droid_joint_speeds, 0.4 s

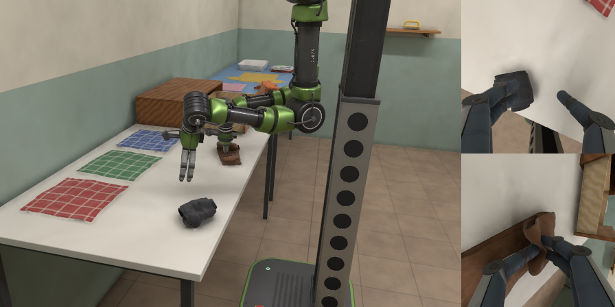R joints -28 -8 92 -8 -86 110, 380 -188 38, 12 -74 -66, 11 -66 75, 0, tips 0 -6 141, 12 11 146, -12 11 145. L joints 33 -11 114 42 -101 85, 395 332 137, 13 5 -99, 36 -93 0, 59, tips 0 39 146, 12 -38 147, -12 -38 146. Torso joints 751. Base. Camera 30 1386 642, 19 -91 -37, -98 -22 3

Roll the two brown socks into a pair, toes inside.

[0.32, -0.09, 0.22, 0.49, 0.00, -0.36, 0.86, 0.000, -0.060, 0.024, 0.000, 0.051, 0.016, 0.000, 0.046, 0.016, 0.00, 0.00, 0.00, 0.00, 0.00, 0.00, 0.53, 0.000, 0.000, 0.000, 0.000, 0.000, 0.000, 0.000, 0.000, 0.000, 0.000, 0.000, 0.000, 0.000]
